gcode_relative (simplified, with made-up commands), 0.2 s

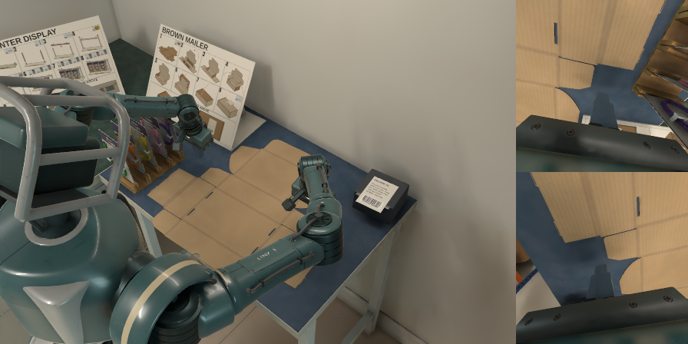R 604 -142 73, 14 2 -99, 0 100 2, 0. L 599 284 69, 14 6 -99, -1 100 6, 0. Base. Camera -162 -605 1158, 53 45 -72, 62 -79 -4

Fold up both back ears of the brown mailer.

T1 G91 G1 X0.1 Y-0.5 Z-10.7 A0.0 B0.0 C0.0 S0.4
T2 G91 G1 X0.0 Y2.3 Z-11.2
